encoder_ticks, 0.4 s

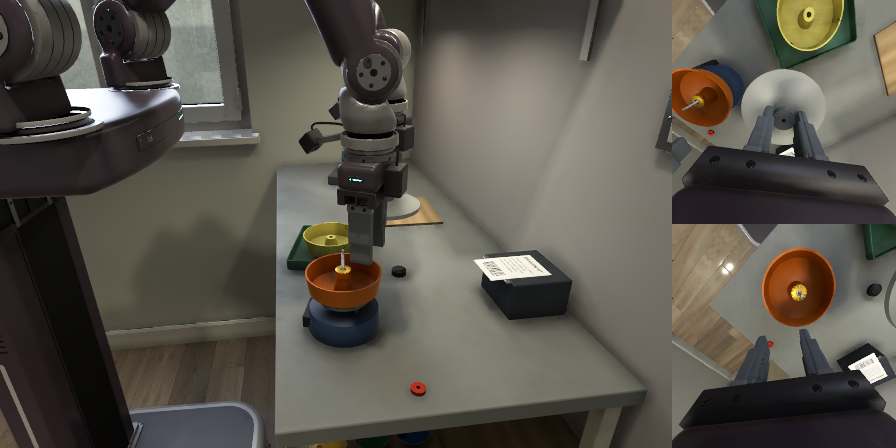R joints 3 27 38 89 1 26 24, 443 -205 170, 0 1 -100, 46 89 0, 44. L joints -26 48 20 71 -1 41 -18, 501 -18 179, 1 1 -100, 70 71 1, 30. Torso joints 756. Base. Camera 362 -721 437, 7 91 -41, 100 -8 -2
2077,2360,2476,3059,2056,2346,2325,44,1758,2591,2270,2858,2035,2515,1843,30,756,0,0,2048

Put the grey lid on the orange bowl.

2152,2446,2442,2968,2043,2384,2070,44,1628,2582,2272,2864,2040,2521,1968,21,756,0,0,2048
